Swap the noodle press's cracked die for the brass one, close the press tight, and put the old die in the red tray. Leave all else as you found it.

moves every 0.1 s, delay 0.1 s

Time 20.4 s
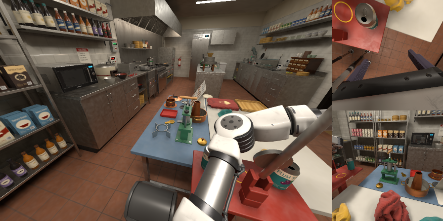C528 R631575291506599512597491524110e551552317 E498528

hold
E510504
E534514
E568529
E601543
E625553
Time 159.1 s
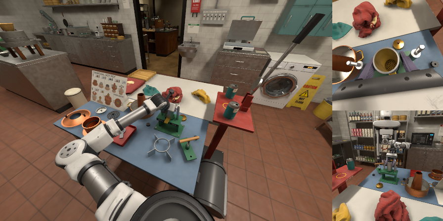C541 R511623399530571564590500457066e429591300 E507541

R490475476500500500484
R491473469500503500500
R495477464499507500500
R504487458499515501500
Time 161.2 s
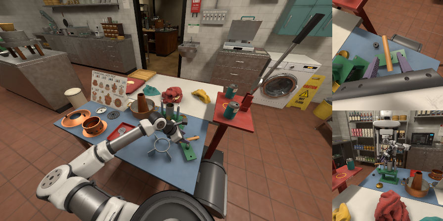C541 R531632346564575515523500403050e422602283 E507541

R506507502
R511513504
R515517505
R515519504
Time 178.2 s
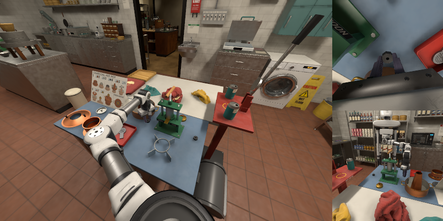C541 R469656402499600500421500439027e441590316 E507541

R505447500500453500500
R507447501499450500500
R507449501500450500500
R508454501500449499500
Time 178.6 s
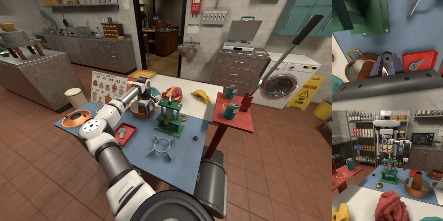C541 R471633402499600500475500403027e442580317 E507541

R509462500500448499500
R510473500500449500500
R512482500500450500500e506493505
R513487500500450500500
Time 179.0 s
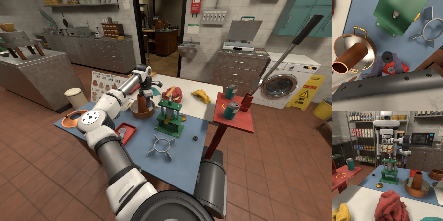C541 R474617402500600500544500410027e444572318 E507541

R513489501500449499500
R512487501500449500500
R512487500500448500500
R513487500500449500500
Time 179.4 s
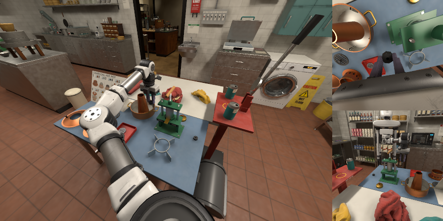C541 R479612402500600500588500452027e447570320 E507541

R513488500500449499500
R512487500500450499500
R512487500500450500500
R513487500500449500500
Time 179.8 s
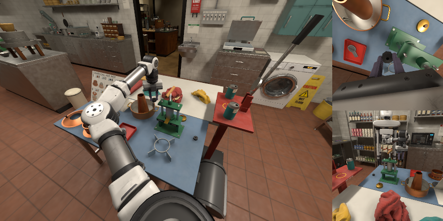C541 R485607402501600500596499529027e449566321 E507541

R513487500500448500500
R512487501500448500500e507494503
R512487500500449499500
R513488500500450499500
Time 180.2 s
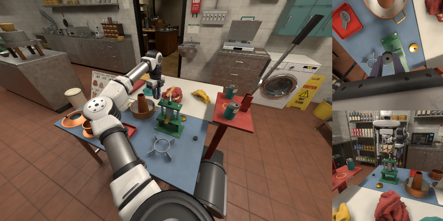C541 R489601402500600500554500584027e452562322 E507541

R512487500500450500500
R512489500499452500500
R510491500499456500500
R508497500500466500500
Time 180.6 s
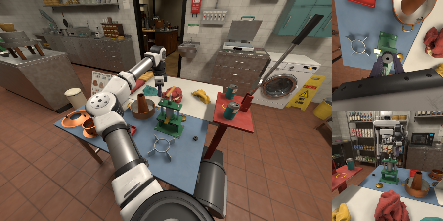C541 R494597402500600501496499600027e455559323 E507541

R505502500500477500500
R502506500500489500500
R501505501
R500503500
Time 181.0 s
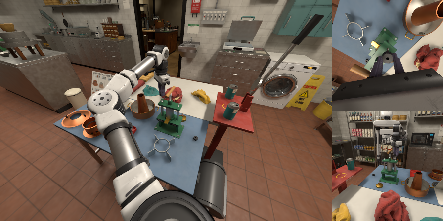C541 R497596402500600500455500589027e456558324 E507541

R500501500
hold
hold
hold
R500503500500494500500
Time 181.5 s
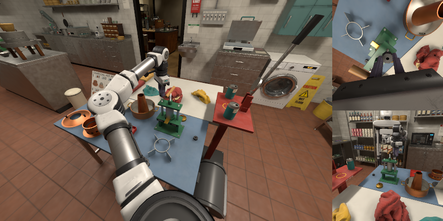C541 R497597402500600500455500589027e456558324 E507541

R500506500500488500500
R499511500500483500500
R499514499500481500500
R499514499500485500500
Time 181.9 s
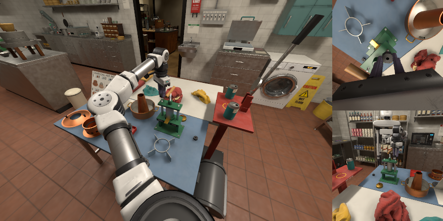C541 R497599402500600500443500582027e455559324 E507541

R500513500500492499500
R500511500
R500510500
R499509499
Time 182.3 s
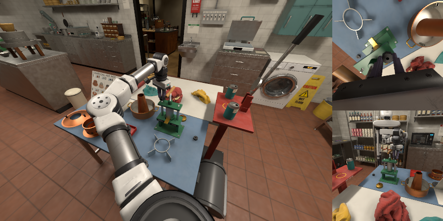C541 R497604402500600501432500573027e454561323 E507541

R499506499
hold
R499501499
hold
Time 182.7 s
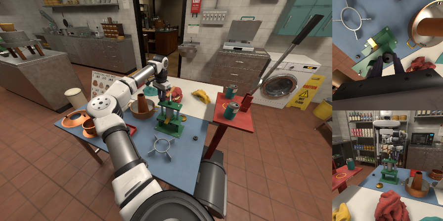C541 R497607402501600501432500573027e453562323 E507541

hold
R500501499500525501500
R500501499500550501500
R500501499500564501500
R500501499500565501500e500508502
